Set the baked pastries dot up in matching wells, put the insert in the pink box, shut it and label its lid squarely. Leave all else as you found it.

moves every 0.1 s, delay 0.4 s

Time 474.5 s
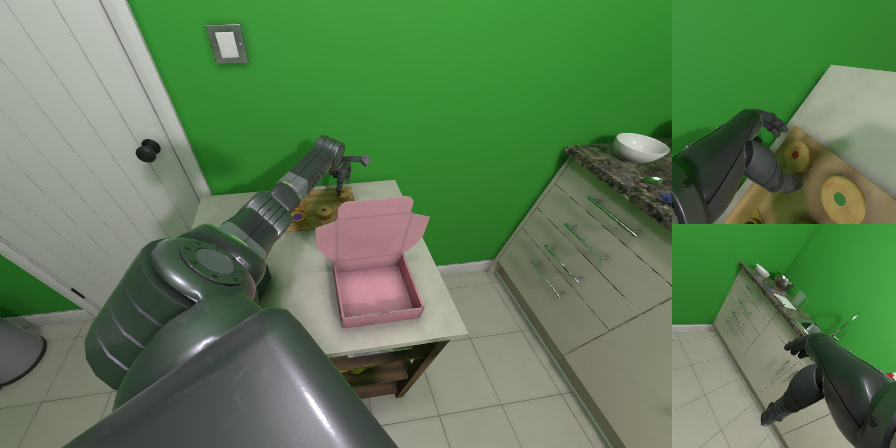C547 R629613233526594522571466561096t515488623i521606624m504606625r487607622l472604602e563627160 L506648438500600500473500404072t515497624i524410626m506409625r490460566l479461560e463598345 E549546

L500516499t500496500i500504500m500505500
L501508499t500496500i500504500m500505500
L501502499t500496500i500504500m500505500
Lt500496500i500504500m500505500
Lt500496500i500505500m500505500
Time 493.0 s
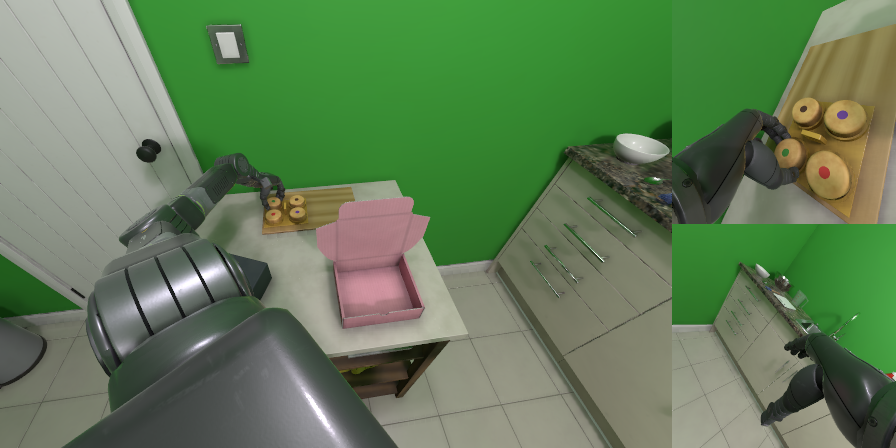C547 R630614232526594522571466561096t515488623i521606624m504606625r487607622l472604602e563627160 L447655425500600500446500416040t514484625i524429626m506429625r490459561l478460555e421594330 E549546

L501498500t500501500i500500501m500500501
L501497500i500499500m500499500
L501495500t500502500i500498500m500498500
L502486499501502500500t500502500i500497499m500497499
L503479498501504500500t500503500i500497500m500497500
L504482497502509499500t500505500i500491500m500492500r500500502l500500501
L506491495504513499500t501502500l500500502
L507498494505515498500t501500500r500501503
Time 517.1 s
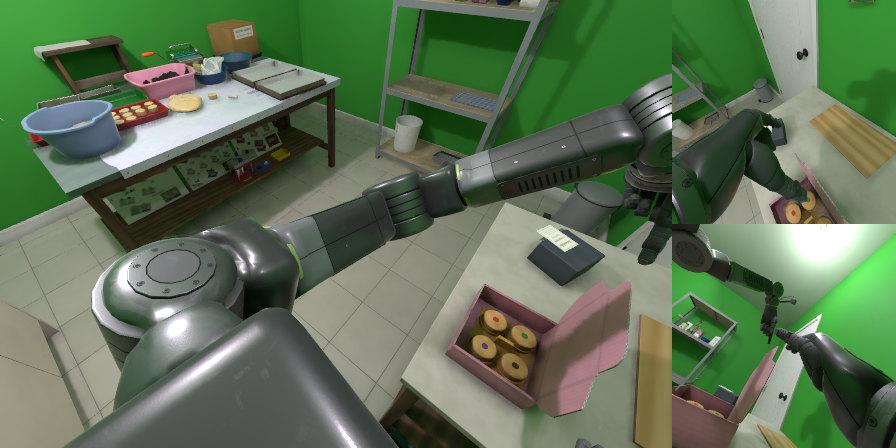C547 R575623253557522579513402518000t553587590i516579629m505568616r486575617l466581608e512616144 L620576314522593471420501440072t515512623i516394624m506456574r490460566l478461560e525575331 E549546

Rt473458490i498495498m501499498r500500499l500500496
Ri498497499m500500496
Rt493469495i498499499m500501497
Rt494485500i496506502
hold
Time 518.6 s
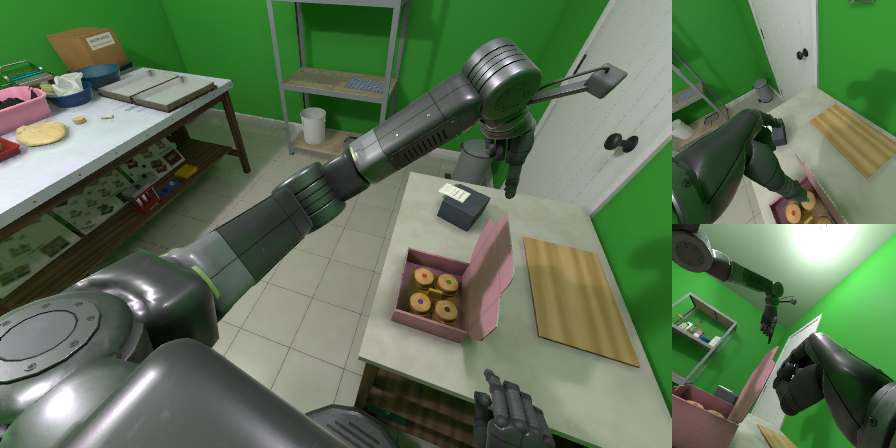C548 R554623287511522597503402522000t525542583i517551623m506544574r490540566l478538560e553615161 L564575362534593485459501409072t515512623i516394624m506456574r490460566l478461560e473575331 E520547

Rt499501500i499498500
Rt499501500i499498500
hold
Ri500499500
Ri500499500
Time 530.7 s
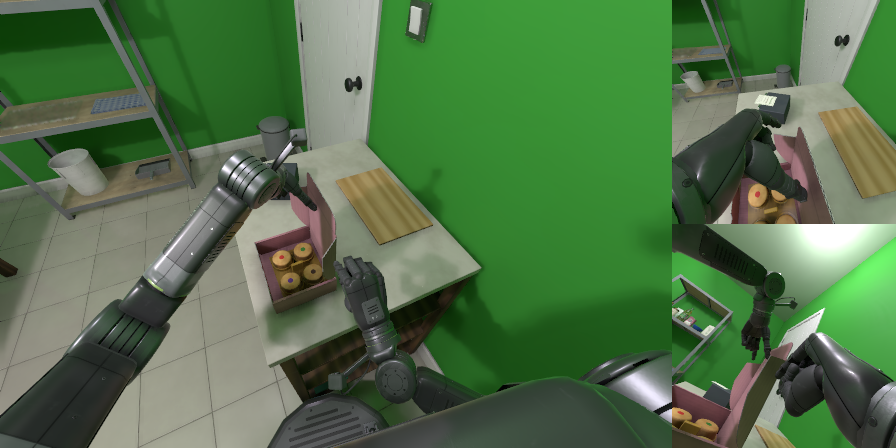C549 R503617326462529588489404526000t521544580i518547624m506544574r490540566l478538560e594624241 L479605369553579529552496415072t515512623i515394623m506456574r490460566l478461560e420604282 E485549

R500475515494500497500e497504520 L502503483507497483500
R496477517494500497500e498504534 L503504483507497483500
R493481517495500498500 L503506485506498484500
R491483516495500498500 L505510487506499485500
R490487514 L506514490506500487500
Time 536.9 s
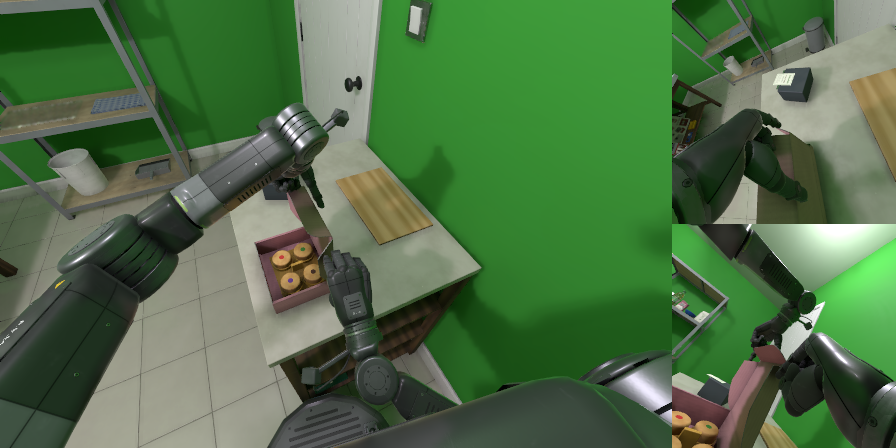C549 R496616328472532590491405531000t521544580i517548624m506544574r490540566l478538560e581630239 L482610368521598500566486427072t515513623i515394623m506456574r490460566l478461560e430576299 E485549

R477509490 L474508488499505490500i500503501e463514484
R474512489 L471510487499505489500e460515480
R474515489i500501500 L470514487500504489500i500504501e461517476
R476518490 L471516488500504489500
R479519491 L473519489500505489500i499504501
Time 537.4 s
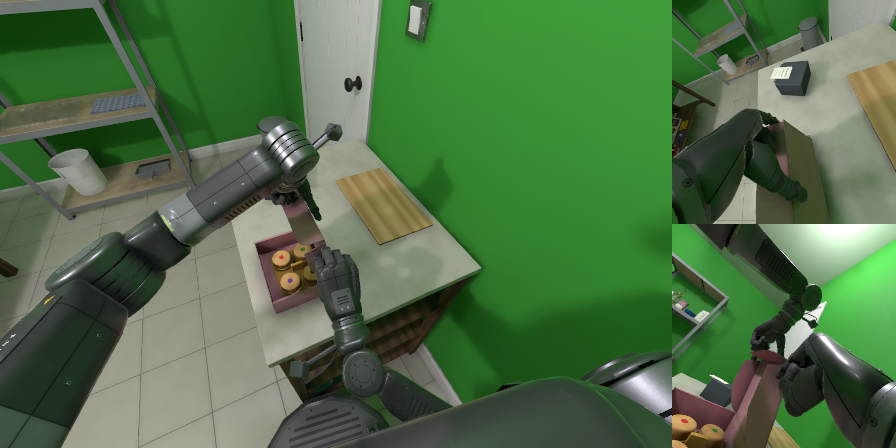C549 R489618328472532591491405531000t521544580i517547624m506544574r490540566l478538560e574632240 L478613362528596499562481423073t515513623i516392623m506457574r490460566l478461560e420582295 E485549

R481521492 L475522489501506489500i499505502
R483523493 L477524490501506490500t498499500i499507502m499499500
R485525494 L479525491501506490500i500508502
R489523495 L483524493502505491500i501508502
R492518496i499504501 L487520494502504493500i501507502
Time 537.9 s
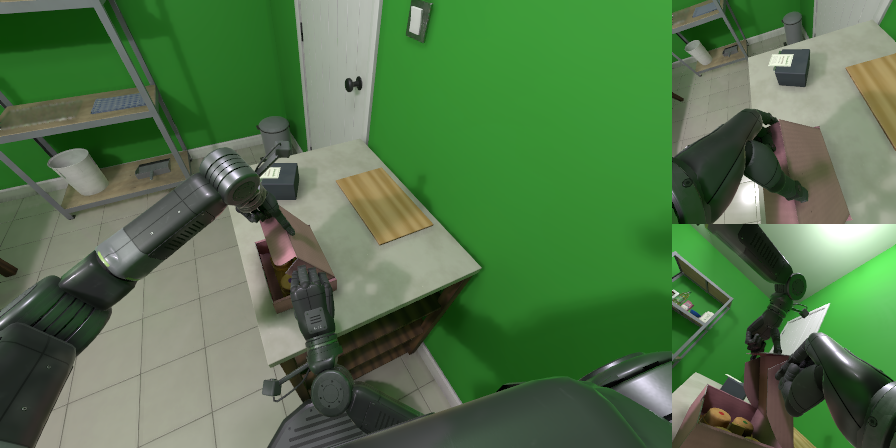C549 R478628323472532591491405530000t521543580i518545624m506544574r490540566l478538560e566634241 L465622356545589497551472419072t516513623i515395623m506457574r490460566l478461560e403591282 E485549

R496510498 L494511497501503496500t497498500
Ri499505502 Li500506502
Lt496498500i500506502m501500500
Ri499505502 Lt497497500i500507501
Ri499506502 Lt497495501i500506501
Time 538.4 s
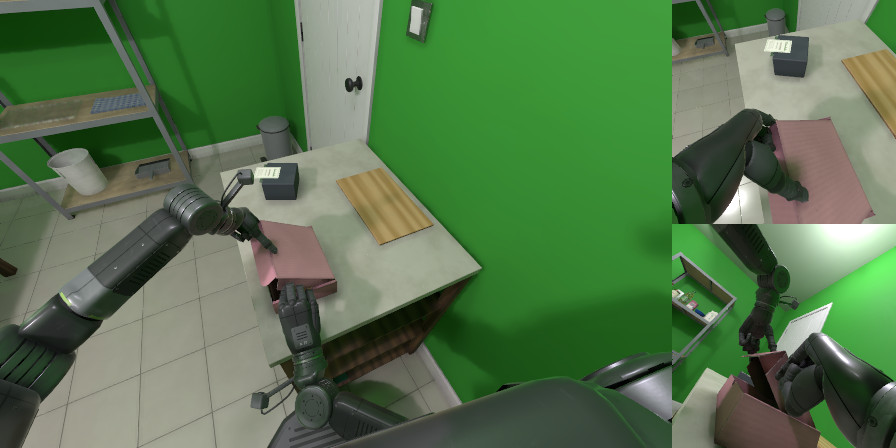C549 R472638321472532591491405530000t521543580i518545623m506544574r490540566l478538560e561635242 L457632353556583495540467415069t517513622i516401625m505456574r490460566l478461560e395597270 E485549

Lt497494501i500504500m500500501
hold
Li500502500
Ri499502501
L500500500i500503501
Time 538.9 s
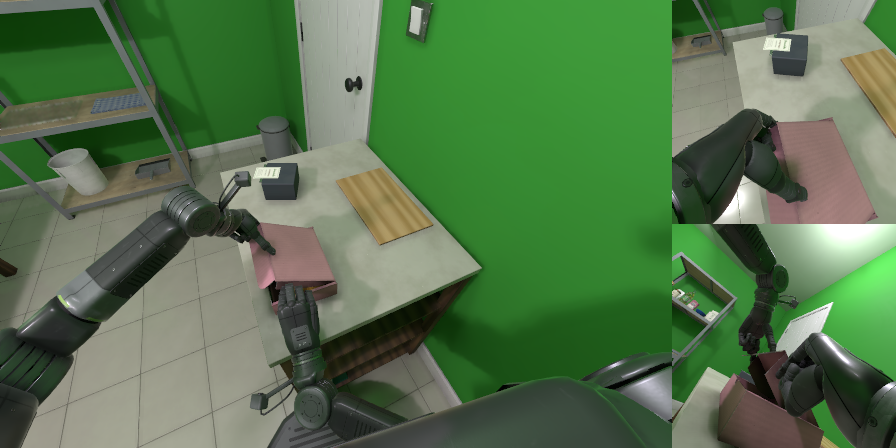C549 R472638321472532591491405531000t521544580i517549625m506544574r490540566l478538560e561635242 L457632353556582495540467414066t516511622i515404626m506456574r490460566l478461560e395597270 E485549

hold
Ri500501500 Lm500500499
Li501504501
Lt497498500
L501499500501500500500
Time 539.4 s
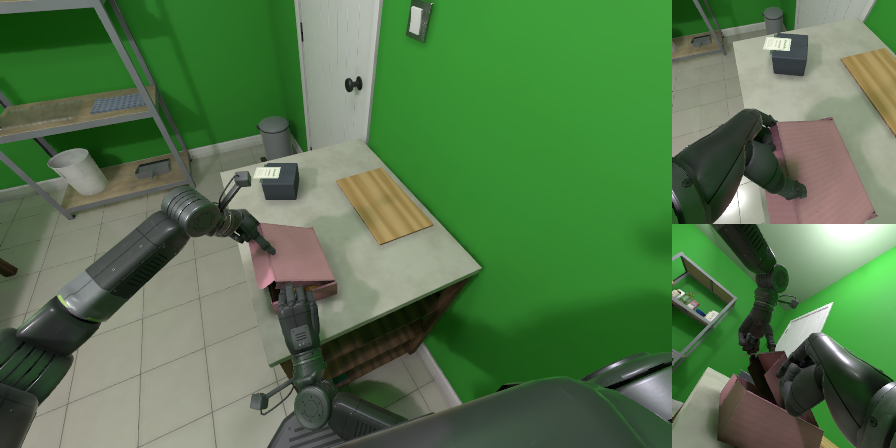C549 R472638321472532591491405531000t521544580i517549625m506544574r490540566l478538560e561635242 L457632353556582495540467415064t516508623i515403626m506456575r490460566l478461560e395597270 E485549

hold
hold
Ri500500501
Ri500501501
Ri500499500 Li500503501
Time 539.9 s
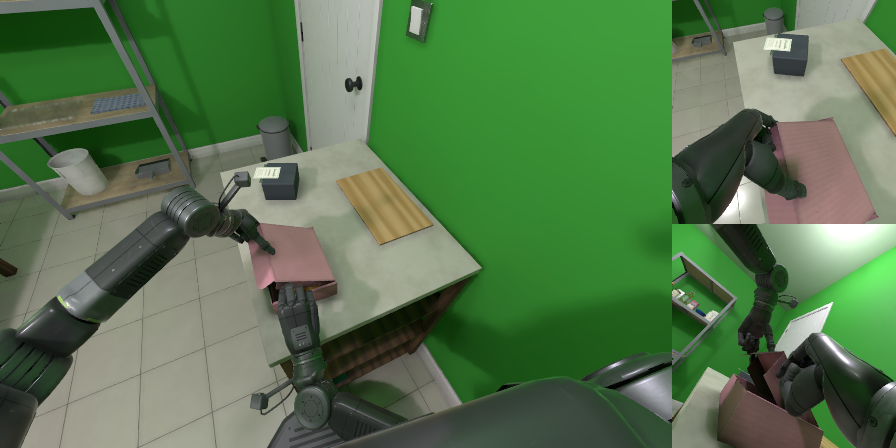C549 R472638321472532591491405531000t521544580i517549625m506544574r490540566l478538560e561635242 L457632353557582495540467414063t516508623i516403626m506456574r490460566l478461560e395598270 E485549

Ri499501500
hold
hold
Li501503500
Ri499503501 Li500503500
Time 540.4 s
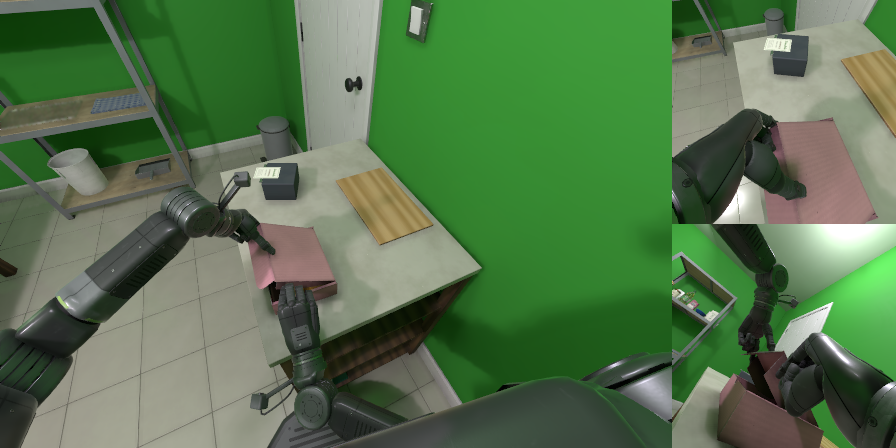C549 R472638321472532591491405531000t521544580i517548624m506544574r490540566l478538560e561635242 L457632353557582495540467414064t516508623i515402626m506456574r490460566l478461560e395598270 E485549

Li500502500
Ri499504501 Lm500500501
hold
Li500503501
hold
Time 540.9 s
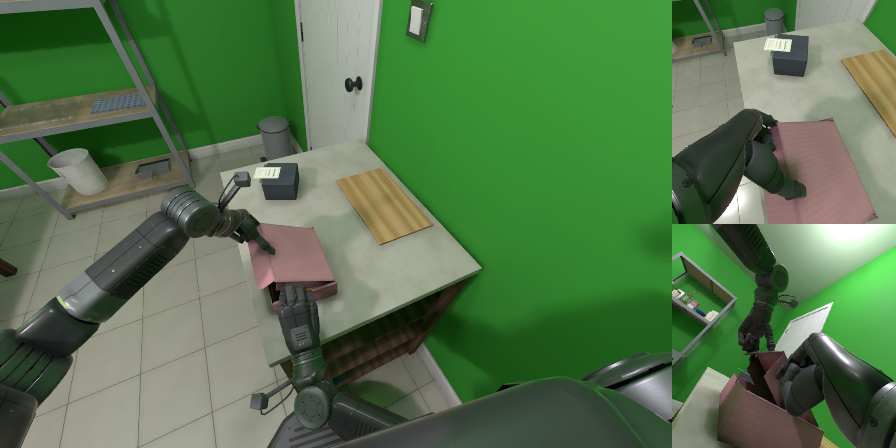C549 R472638321472532591491405531000t521544580i517547624m506544574r490540566l478538560e561635242 L457632353557582495540467414063t515508623i515402625m506456574r490460566l478461560e395598270 E485549

Ri499505501
Li501504501
Lm499500500
Ri499506502
Lm500500499
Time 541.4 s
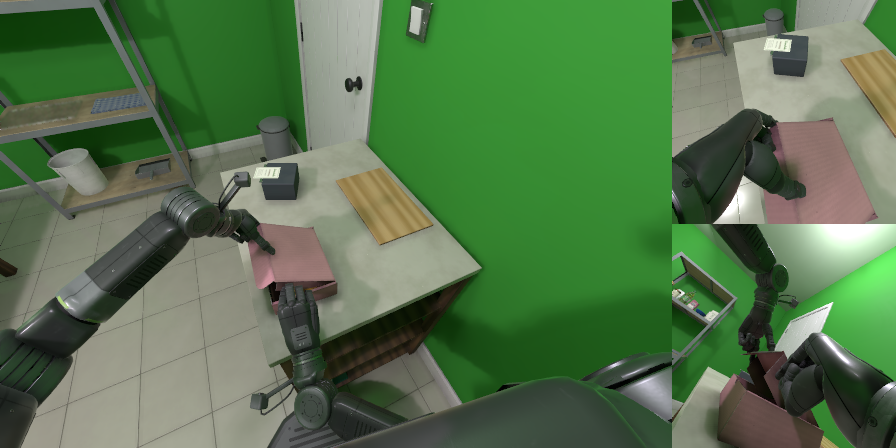C549 R472638321472532591491405531000t521544580i517546624m506544574r490540566l478538560e561635242 L457632353556582495540468414063t515508623i515402626m506456575r490460566l478461560e395598270 E485549

Ri499506502
hold
Lt498499500
hold
Ri499503501
Ri499502501 Li500503500
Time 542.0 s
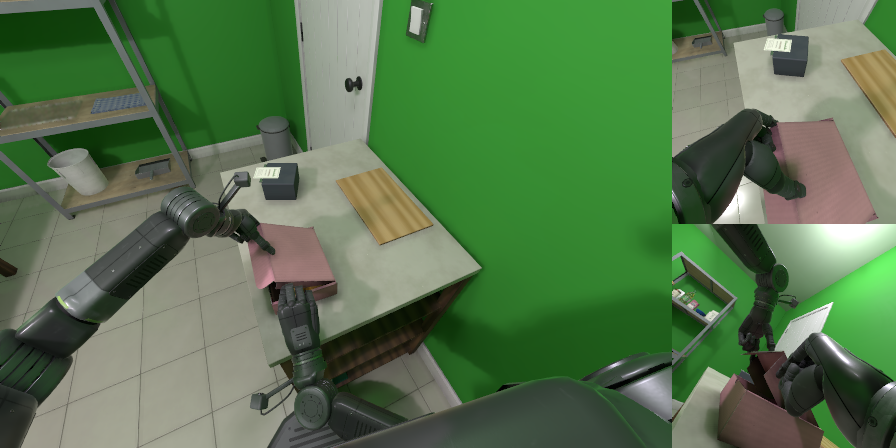C549 R472638321472532591491405531000t521544580i517549625m506544574r490540566l478538560e561635242 L457632353556582495540468414063t515508623i516402626m506456574r490460566l478461560e395598270 E485549

R502499498 L501499500501501501500
R505497489500501500500e505499496 L503496501502502504500
R511495482i499501500e513498494 L505492503504504507500m500500501
R524495484497499499500i500498500e529495492 L508488504507506510500i500503501
R538497493494496497500e544490492 L509485504508507512500t499499500
R548499505491493496500e556484498 L512484504509508513500i500505501
R552501515490491496500e562479506 L513482504509508513500
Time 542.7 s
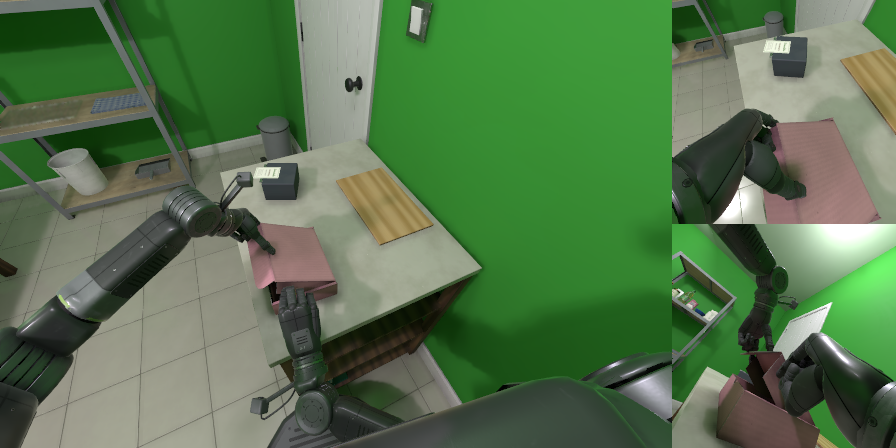C549 R474637317473532591491405531000t521544580i517551625m506544574r490540566l478538560e564634241 L458631354552585496540472413063t515508623i515403625m506457574r490460566l478461560e395597271 E485549

R553502520489489496500e563473513 L514482503509508513500t500502501i500497500
R549503521489489496500e559470517 L514482501508507511500t500503500i500494499
R537505525488489494500e546472523 L512485493501507507500t500504500i500491498
R522509531488489493500 L508489486495509504500i500493498
R505513537489489492500 L500494486495513502500i500495499
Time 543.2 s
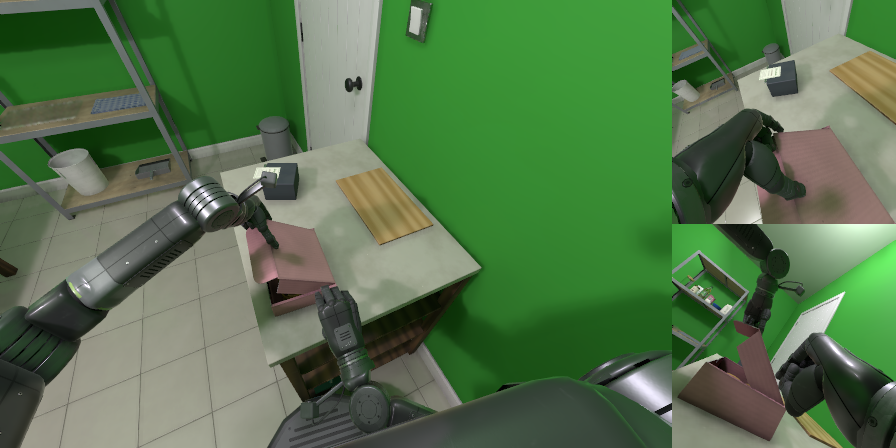C549 R496638320464547581480412543000t521544580i517547624m506544574r490540566l478538560e591626241 L462623356532595504531493405062t515508623i515405626m506456575r490460566l478461560e397592277 E485549

R493516540489488492500e504492549 L493500488498517501500
R487516539489489492500e501488560 L490502490501519501500i500499500
R488516536489490492500 L491502491502518501500
R489515524492493494500 L493501492501515501500
R490512511496496497500 L496500494501511500500
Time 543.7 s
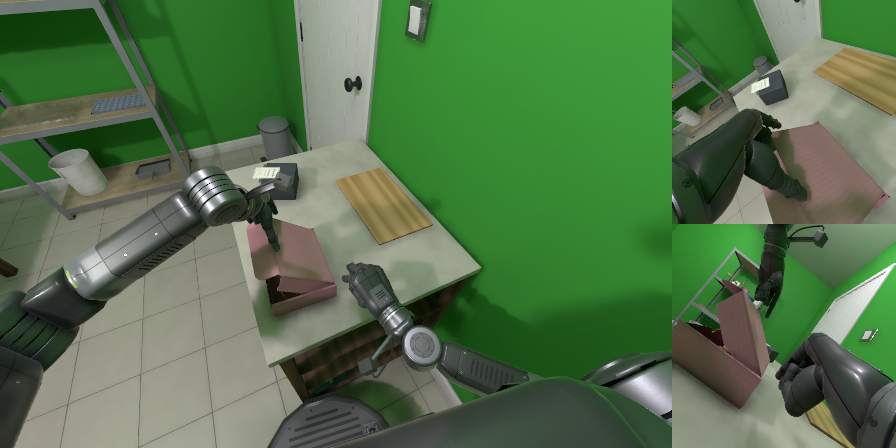C549 R505644335456567560460425554000t521544580i517547624m506544574r490540566l478538560e604616258 L464619350524597497512494401071t515512623i515396624m506456575r490460566l478461560e395589278 E485549

R493507502 L498499496
hold
L500499498500500500500
hold
L500499500
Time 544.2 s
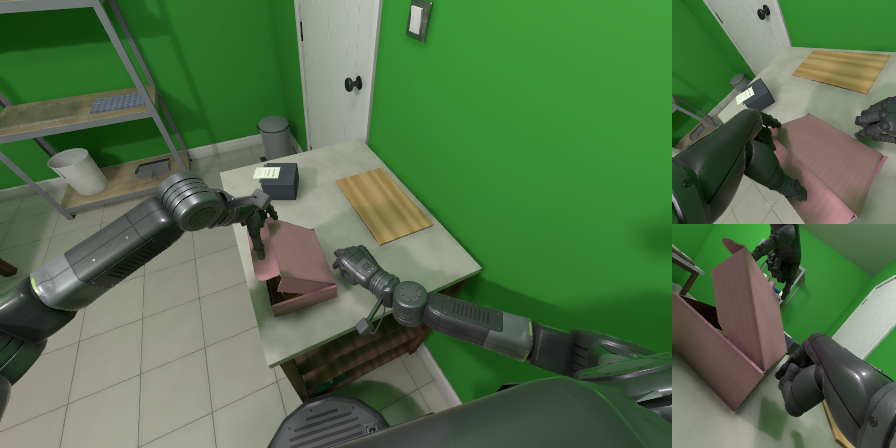C549 R500652345456576548449435556000t521544580i517547624m506544574r490540566l478538560e603613276 L461620347522597494489496401071t515512623i515394624m506456575r490460566l478461560e390588273 E485549

hold
hold
hold
R500499498
hold
hold
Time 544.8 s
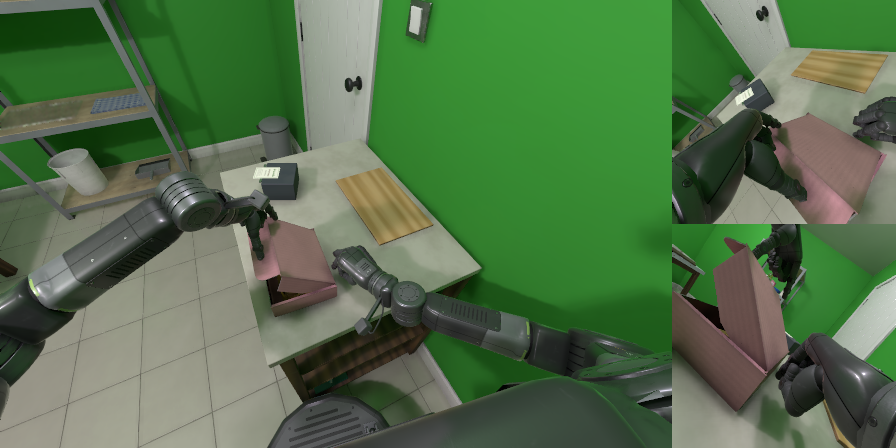C549 R500652345456576548449435556000t521544580i517547624m506544574r490540566l478538560e602613276 L461620347522597494489496401071t515512623i515394624m506456575r490460566l478461560e390588273 E485549

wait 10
R497502496499501500500 L498501496500501500500
R495504493 L496504493500503500500
R496503493500501500500 L497505494503502500500e493501492
L498505496508499498500
L499506497512497493500
L499509497513497489500
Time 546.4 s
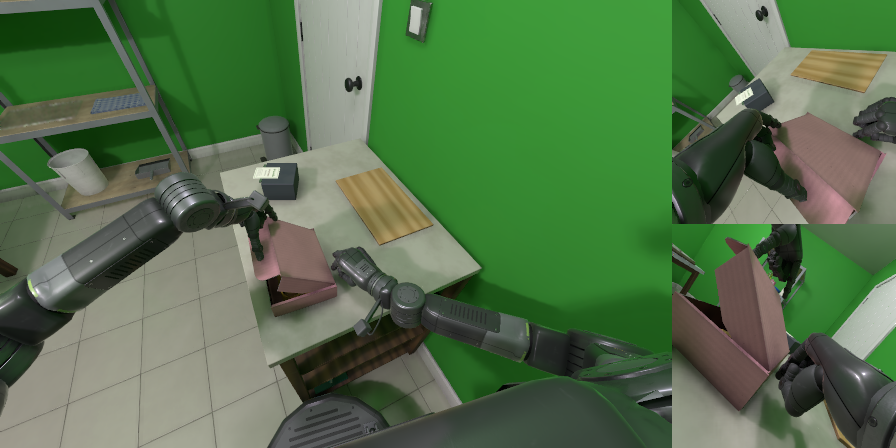C549 R499653344457577547449436557000t521544580i517547624m506544574r490540566l478538560e602614275 L461621346522597493487496401071t515512623i515394624m506456575r490460566l478461560e389588272 E485549

L498510498512496489500t501500500
L499509498509495491500
L499507499508495492500
L499509499508495492500
L499512498508492491500
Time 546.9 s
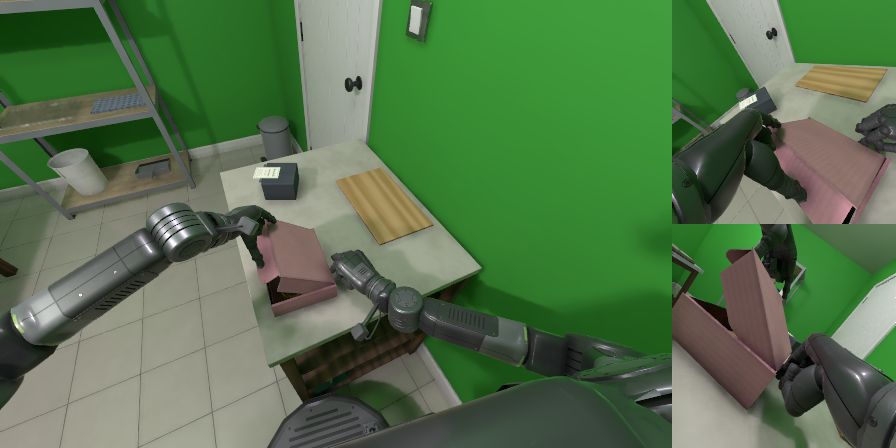C549 R499653343457576548449436557000t521544580i517547624m506544574r490540566l478538560e602614275 L460625345534593513493517402072t514513623i515394624m506456575r490460566l478461560e385594262 E485549

L498516498508489490500
L495520497506489492500t502498501
L493523497503490496500t503498501
L493521498499493498500
Ri500502501 L494520499497496499500t504497501
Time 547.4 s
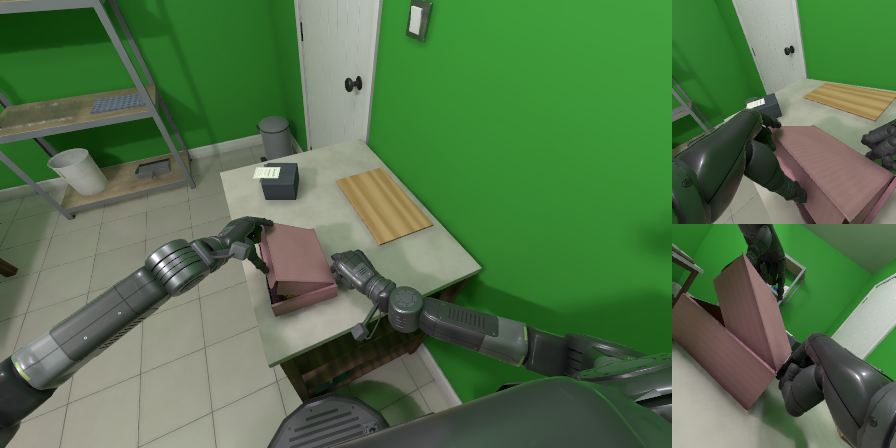C549 R499653343457576548449436557000t521544580i517547624m506544574r490540566l478538560e602614275 L460629345544585528507528404073t514514622i515394624m506456575r490460566l478461560e387604251 E485549

L494516500496498500500
Ri500503501 L494513500495499501500
L495508500492501501500
L495506501489502500500e492485514
Ri499501500 L495505502488502499500t504499500e492483516
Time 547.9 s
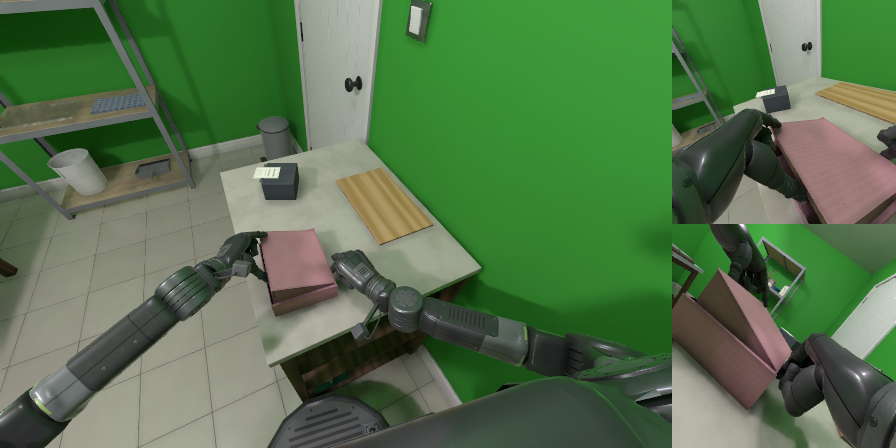C549 R499653343457576548449436557000t521544580i517547624m506544574r490540566l478538560e602614275 L456640344544584532517527405072t514512623i516394623m506456575r490460566l478461560e389610244 E485549

L495504502488502498500
Ri499500500 L495506501488503499500i498501500
L496507501489505499500
L497507501490504499500t500501500
Ri500501500 L498505501492502499500t498501500
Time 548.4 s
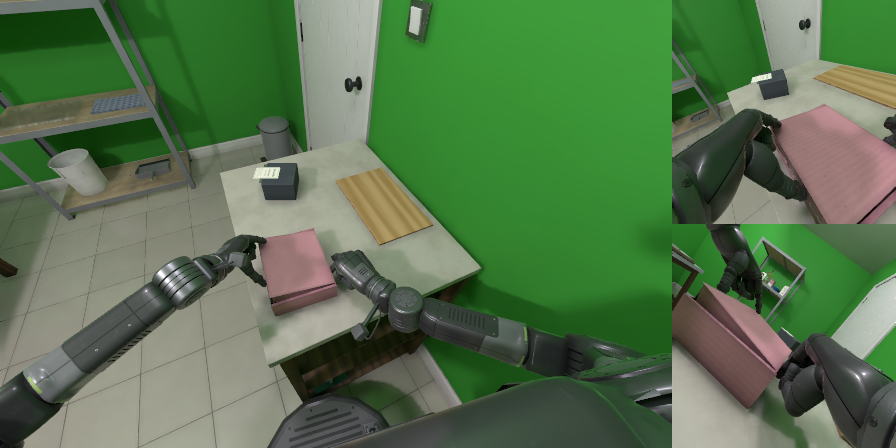C549 R499653343457576548449436557000t521544580i517548624m506544574r490540566l478538560e602614275 L454643344546588516514511402070t516511623i516394624m506456575r490460566l478461560e386604250 E485549

hold
Ri500501500 L500500499t498501500
R504495501 L500492499500501500500
R507492502i500502501 L499485499501502500500
R506493502i500502501 L499486500
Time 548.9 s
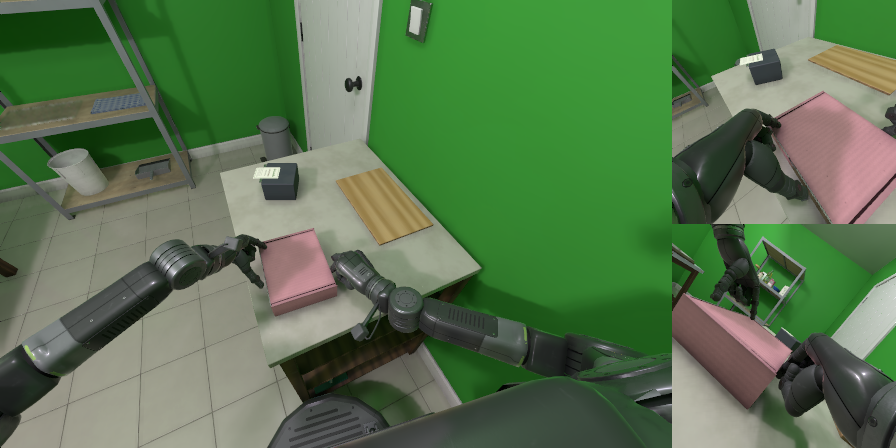C549 R499653343457576548449436557000t521544580i517546624m506544574r490540566l478538560e602614274 L453646344547588501509496400071t516512623i515394624m506456575r490460566l478461560e385600255 E485549

L500494499i501500500
hold
Li501499500
hold
hold
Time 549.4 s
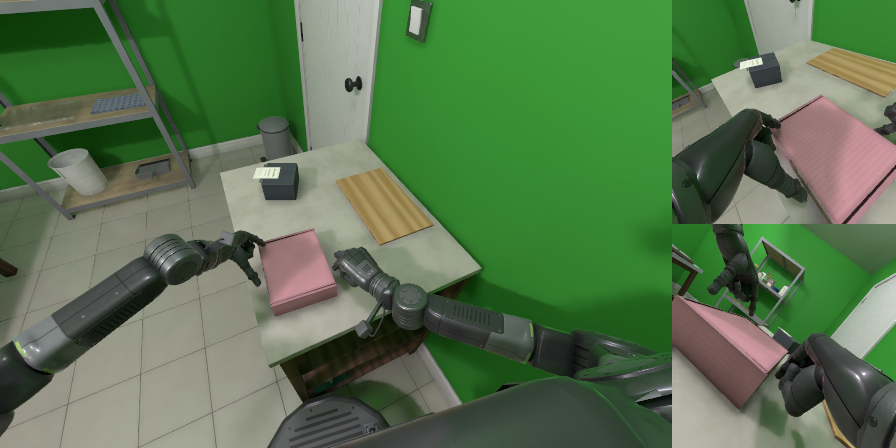C549 R501651344457576548449436557000t521544580i518548625m506544574r490540566l478538560e604612275 L452642344547588500507497400072t515513623i514395624m506456575r490460566l478461560e384598255 E485549

R501496500 L497488499t500497501i500509502
R502493500 L492477498501500501500t500491502i500512502
R502491500 L482474498507501503500t500489501i500511501
R502489500 L474480498512502505500t500489501i500511500
R502486500 L469488499516502506500t500490500i500511500
R503485501 L469495500518502506500t500489500i500511500
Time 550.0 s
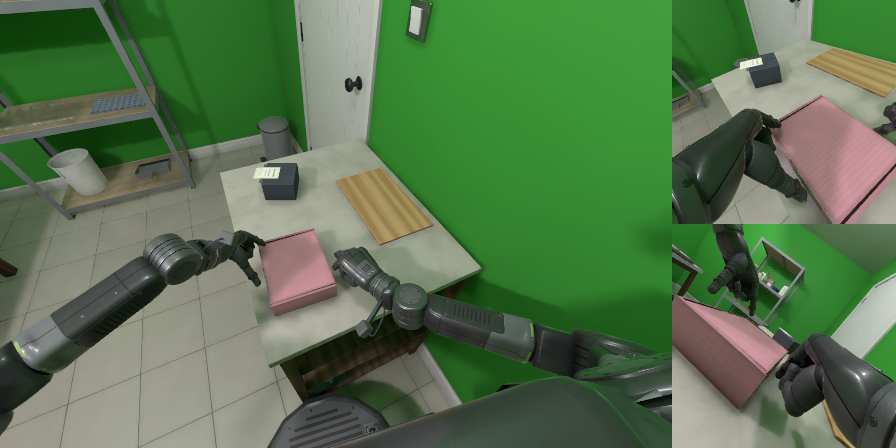C549 R501650344457576548449436557000t521544580i518548625m506544574r490540566l478538560e604612276 L451640344547588501507497400068t515511623i515400625m506456575r490460566l478461560e383596255 E485549

R503484502 L469499501519502506500t500490500i500511500
R503483503500499500500 L469500501519502507500t500490500i500505500
R502483505500498500500 L469500502519502507500t500496500i500501500
R501484509501496500500 L469500502519502507500t500494499i500508499m500500498r500500499l500500499
R499487512501495501500 L468500502519502506500t500501500i500502500m500500499r500501500l501500500
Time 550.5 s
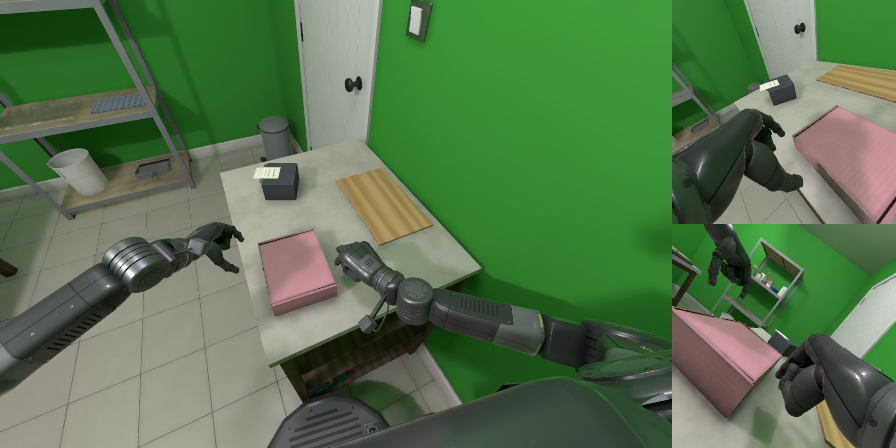C549 R502644345457576548449436557000t521544580i518548625m506544574r490540566l478538560e607607279 L438633344539590521504522402041t515493625i515418626m506456575r490460566l478461560e376593243 E485549

R498491513501494501500 L468500501519502507500t500497500r500500501
R497493513501493501500 L469500502518502507500m500500501r500500501
R497494514501493501500 L470501502518502507500
R497495513501494501500 L469501502519502506500
R497495512501494501500 L469502502519501506500
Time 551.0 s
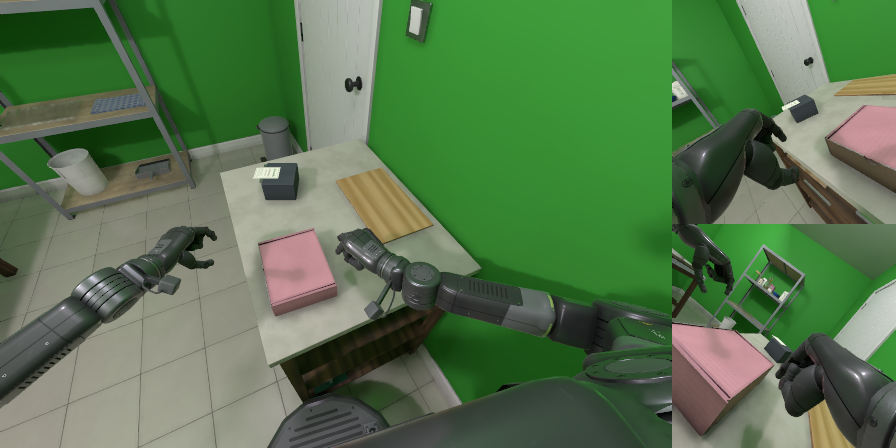C549 R502637349454576546447435554000t521544580i518548625m506544574r490540566l478538560e609602285 L421632347530582549495553415029t515486624i515425625m506456574r490460566l479461559e374595230 E485549

R498495511500494501500 L468501502519501507500
R498495510500495501500 L468501502519502507500
R498496508501496501500 L469501503518502507500e513516506
R498497507501497501500 L472501503517502506500e513515510
R500498505500498500500 L478501502514501505500e510511512
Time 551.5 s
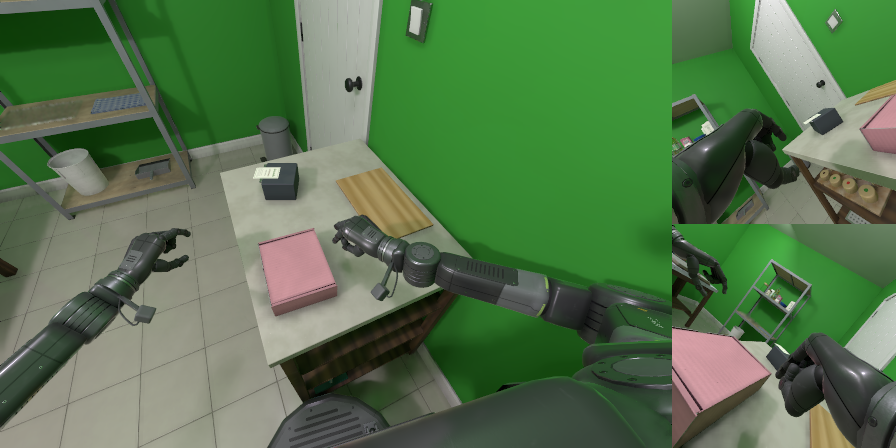C549 R501634355448574542442433546000t521544580i518548625m506544574r490540566l478538560e608599290 L405632348523565573485576437028t515483625i515424626m506457574r490460566l479461560e379603224 E485549

R500498504500498500500 L484500501510501503500
R500498502 L492499500506500502500
L498499500
hold
hold
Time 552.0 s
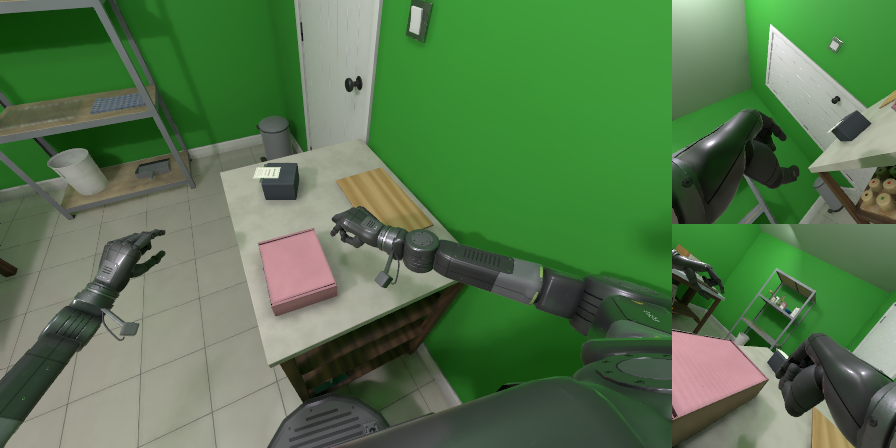C549 R500633359445574539440432542000t521544580i518548625m506544574r490540566l478538560e607598292 L390632350520543588475589462028t515483625i515424626m506457574r490460566l479461560e385609229 E485549

hold
hold
L501499499
hold
L501498499
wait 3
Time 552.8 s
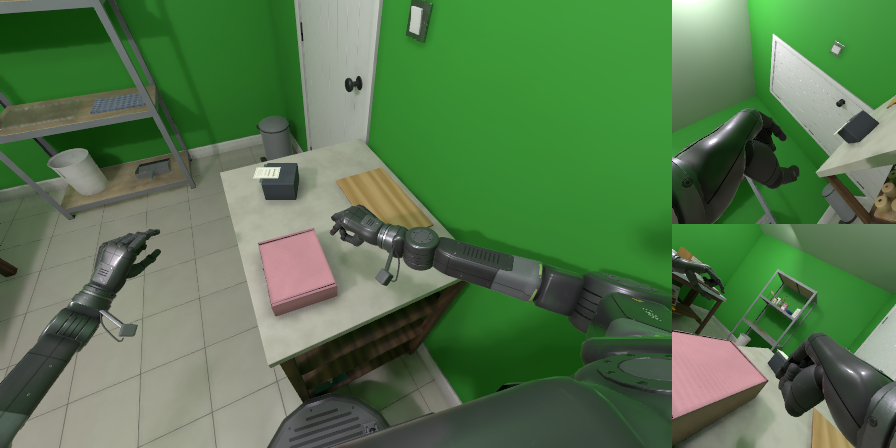C549 R499633359444573538439432541000t521544580i518548625m506544574r490540566l478538560e607598292 L389632350519541589474590465028t515483625i515424626m506457574r490460566l479461560e385609229 E485549

B499502499
B497509493
B493518483
B489528474
B486538466
B484546460
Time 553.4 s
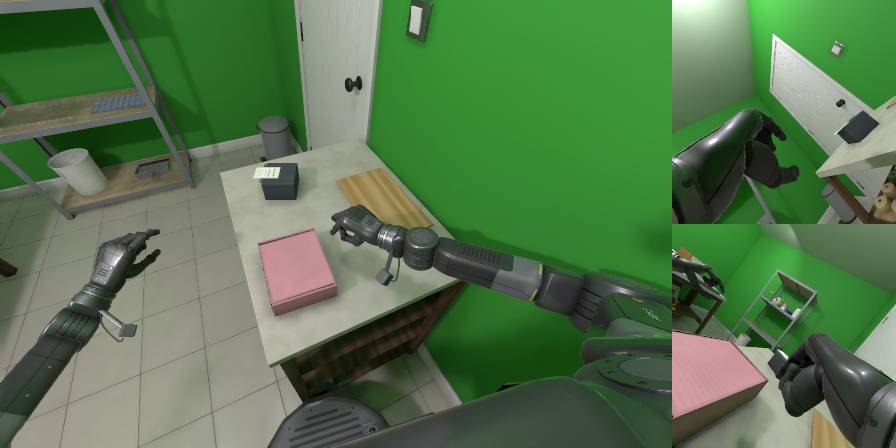C549 R499633359444573538439432542000t521544580i518548625m506544574r490540566l478538560e606598291 L389632350519541589473590465028t515483625i515424626m506457574r490460566l479461560e384609228 E485549

B482552453
R499499500 B481556449
B480560446
B479563444
B479562445
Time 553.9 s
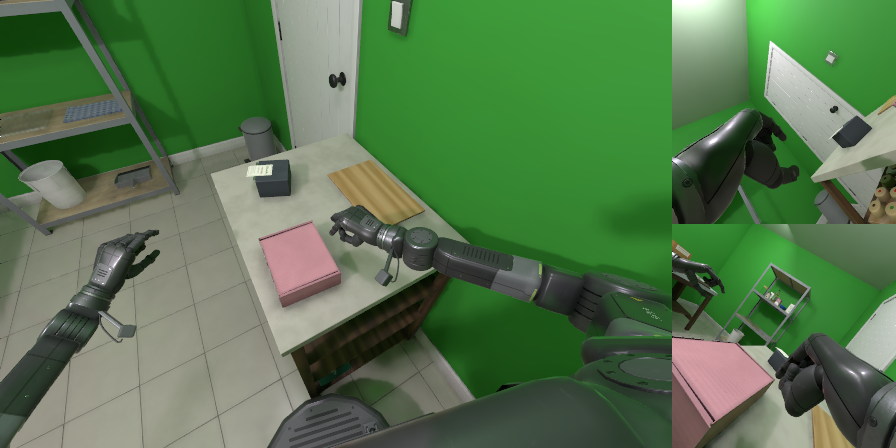C549 R499633359444573538439432541000t521544580i518548625m506544574r490540566l478538560e604598288 L388632350519541589474590465028t515483625i515424626m506457574r490460566l479461560e381609229 E485549

B479560446
B480557448
B482552453
B484547458
B487538466
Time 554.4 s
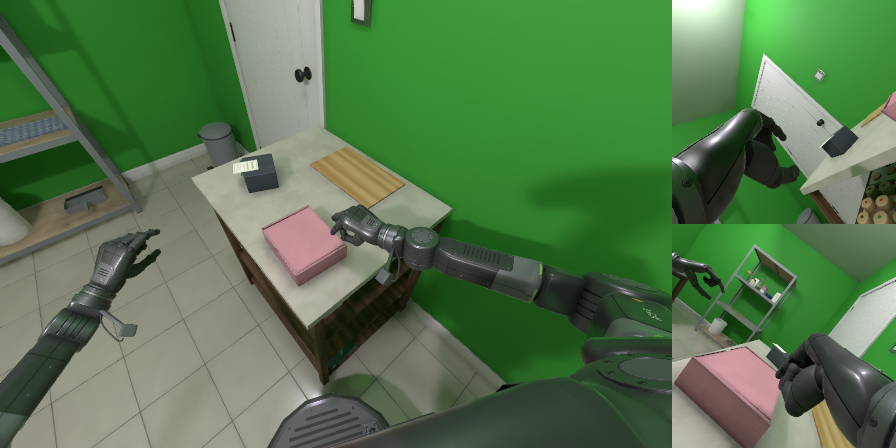C549 R500632359444573539439432541000t521544580i518548625m506544574r490540566l478538560e605598288 L389632350519541589474590465028t515483625i515424626m506457574r490460566l479461560e382609230 E485549

B489530473
B492521481
B496511490
B501505495
B507507492
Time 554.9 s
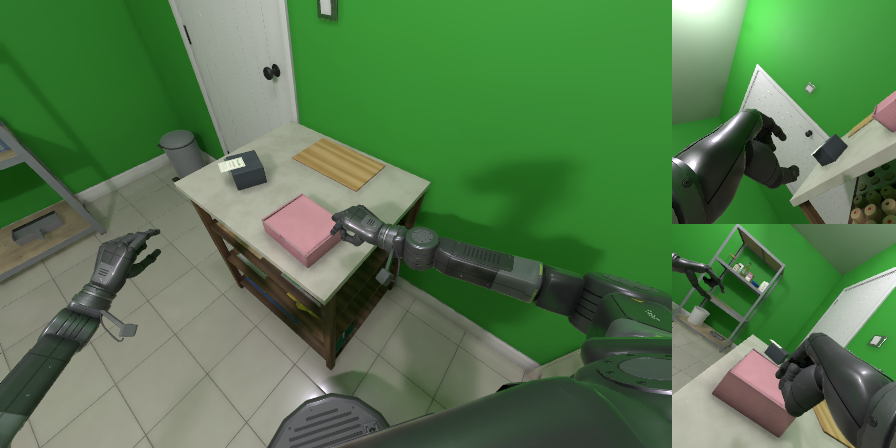C549 R500632360444573539439432541000t521544580i518548625m506544574r490540566l478538560e607598291 L390632351519541589474590465028t515483625i515424626m506457574r490460566l479461560e385609230 E485549

B514515484
B522524476
B529533469
B534539463
B539544456
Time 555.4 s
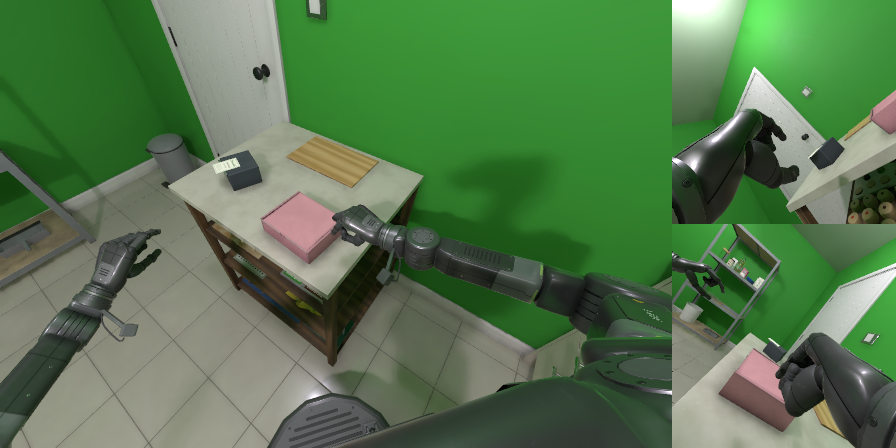C549 R499633360444573539440432541000t521544580i518548625m506544574r490540566l478538560e604598292 L389631350519541589473590465028t515483625i515424626m506457574r490460566l479461560e382609231 E485549

B543546453
B545548451
B545547451
L501500501 B544547452
B541544455
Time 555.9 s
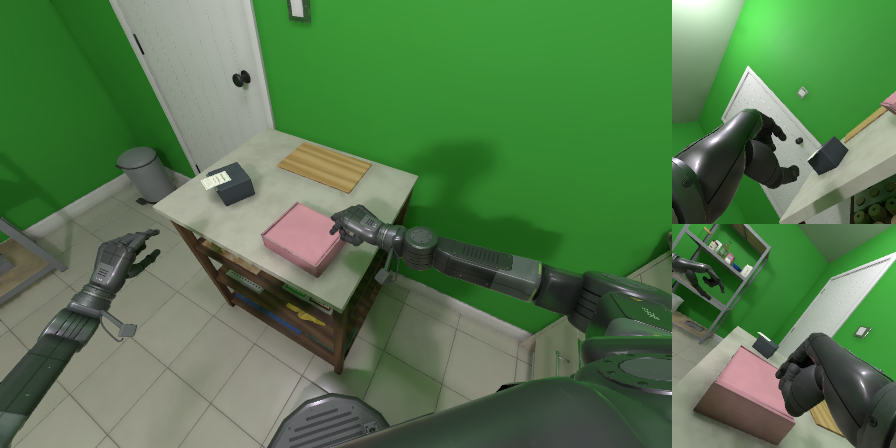C549 R499632360444573539439432541000t521544580i518548625m506544574r490540566l478538560e605598292 L389632350519541589474590465028t515483625i515424626m506457574r490460566l479461560e382609233 E485549

B537540459
B531534466
B525528472
B517519480
B510511489
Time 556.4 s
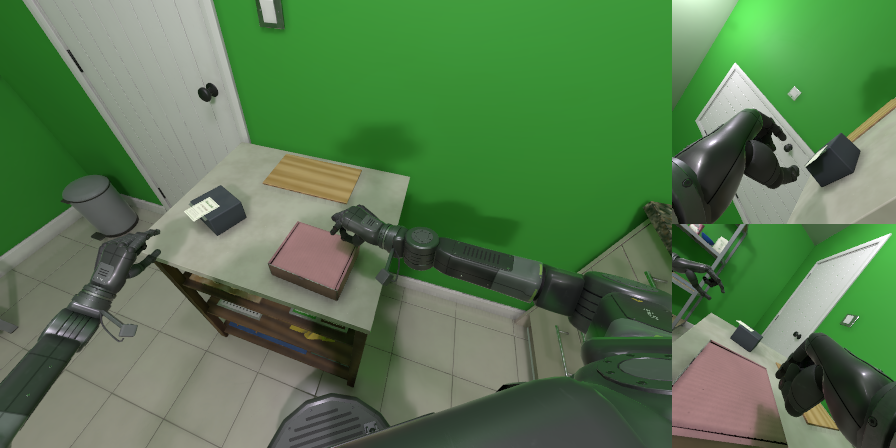C549 R500633359444574538439432542000t521544580i518548625m506544574r490540566l478538560e606598291 L389633350519541589474590465028t515483625i515424626m506457574r490460566l479461560e384609231 E485549

hold
hold
hold
hold
hold
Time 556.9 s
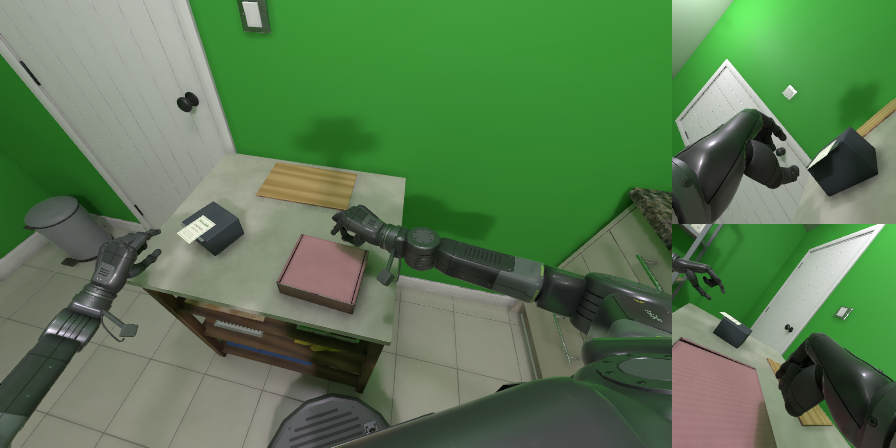C549 R500633359444574538439432542000t521544580i518548625m506544574r490540566l478538560e608598291 L390632350519541589474590465028t515483625i515424626m506457574r490460566l479461560e386609228 E485549

hold
hold
hold
hold
hold
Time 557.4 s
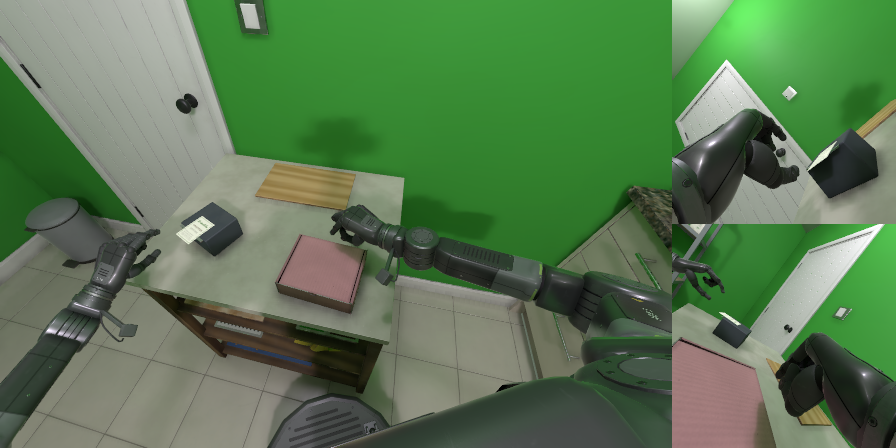C549 R499633359444573539439432541000t521544580i518548625m506544574r490540566l478538560e607598292 L389632350519541589474590465028t515483625i515424626m506457574r490460566l479461560e385609229 E485549

Le493493502
Le489487503
Le487484504
Le489485505
Le489485505
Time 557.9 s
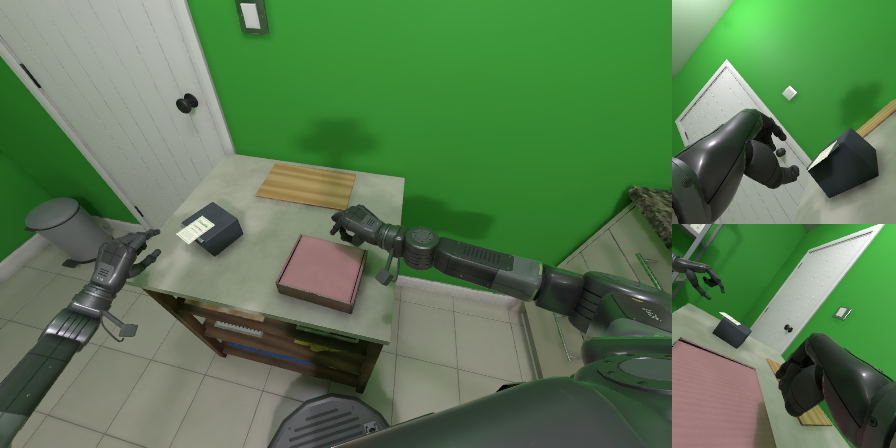C549 R499633359444573538439432541000t521544580i518548625m506544574r490540566l478538560e607598292 L389632350519541589474590465028t515483625i515424626m506457574r490460566l479461560e384608229 E485549

Le490485506
Le490485507
Le491485507
Le492486508
Le492485508
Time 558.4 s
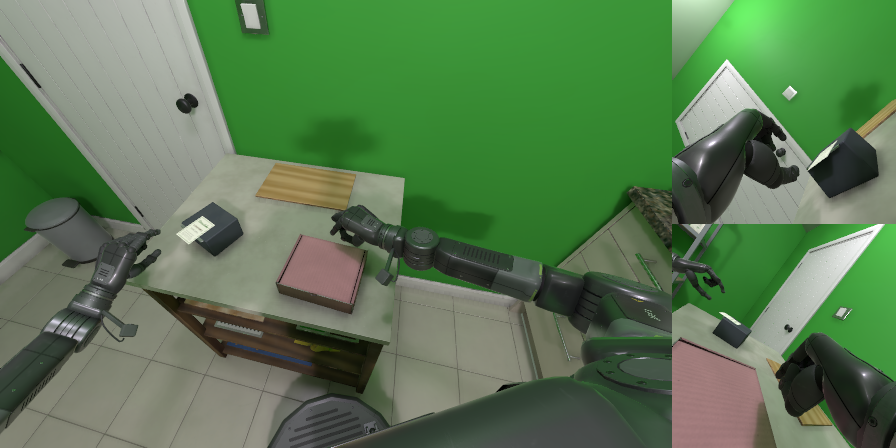C549 R500633359444573538439432541000t521544580i518548625m506544574r490540566l478538560e607598292 L389632350519541589474590465028t515483625i515424626m506457574r490460566l479461560e378601232 E485549

Le493485509
Le494485509
Lt500499500i500501500e495486510
L502503502t500495500i500505500
L504509507t500494500
